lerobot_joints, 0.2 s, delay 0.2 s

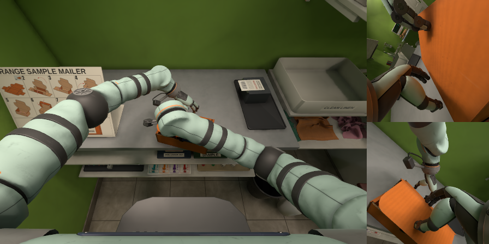R joints 41 8 -54 105 55 -144 134, 412 9 1034, 5 -1 -100, 96 -28 6, 48, tips 12 9 104, 17 70 105, 4 70 105. L joints 70 15 -80 38 139 -62 -73, 537 -13 952, 15 -5 -99, 24 97 -1, 56, tips 12 -5 105, 17 -73 105, 4 -74 105. Torso joints 405. Base. Head 0 54. Camera 71 1 1527, 57 0 -82, 0 -100 0
{"right_j1.pos": 40.7, "right_j2.pos": 7.8, "right_j3.pos": -53.5, "right_j4.pos": 105.0, "right_j5.pos": 54.7, "right_j6.pos": -144.5, "right_j7.pos": 133.8, "right_grip.pos": 60, "right_thumb_x.pos": 12.4, "right_thumb_y.pos": 8.7, "right_thumb_z.pos": 104.5, "right_index_x.pos": 17.5, "right_index_y.pos": 69.6, "right_index_z.pos": 105.2, "right_middle_x.pos": 3.7, "right_middle_y.pos": 69.7, "right_middle_z.pos": 105.2, "left_j1.pos": 70.1, "left_j2.pos": 14.7, "left_j3.pos": -79.8, "left_j4.pos": 38.3, "left_j5.pos": 138.8, "left_j6.pos": -61.7, "left_j7.pos": -72.6, "left_grip.pos": 69, "left_thumb_x.pos": 12.4, "left_thumb_y.pos": -5.3, "left_thumb_z.pos": 104.6, "left_index_x.pos": 17.4, "left_index_y.pos": -73.5, "left_index_z.pos": 105.4, "left_middle_x.pos": 3.6, "left_middle_y.pos": -73.6, "left_middle_z.pos": 105.0, "t1.pos": 404.8, "forward.pos": 0.0, "left.pos": 0.0, "turn_left.pos": 0.0, "pan.pos": 0.0, "tilt.pos": 54.4}

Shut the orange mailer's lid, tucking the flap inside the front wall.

{"right_j1.pos": 43.0, "right_j2.pos": 12.0, "right_j3.pos": -60.1, "right_j4.pos": 102.1, "right_j5.pos": 47.6, "right_j6.pos": -134.0, "right_j7.pos": 132.9, "right_grip.pos": 46, "right_thumb_x.pos": 12.3, "right_thumb_y.pos": 9.0, "right_thumb_z.pos": 104.5, "right_index_x.pos": 17.4, "right_index_y.pos": 68.9, "right_index_z.pos": 105.9, "right_middle_x.pos": 3.7, "right_middle_y.pos": 69.5, "right_middle_z.pos": 105.3, "left_j1.pos": 69.1, "left_j2.pos": 13.0, "left_j3.pos": -79.1, "left_j4.pos": 35.3, "left_j5.pos": 138.7, "left_j6.pos": -62.1, "left_j7.pos": -74.3, "left_grip.pos": 69, "left_thumb_x.pos": 12.4, "left_thumb_y.pos": -5.1, "left_thumb_z.pos": 104.5, "left_index_x.pos": 17.4, "left_index_y.pos": -73.6, "left_index_z.pos": 105.4, "left_middle_x.pos": 3.7, "left_middle_y.pos": -73.7, "left_middle_z.pos": 105.0, "t1.pos": 404.7, "forward.pos": 0.0, "left.pos": -0.1, "turn_left.pos": 0.0, "pan.pos": 0.0, "tilt.pos": 54.4}
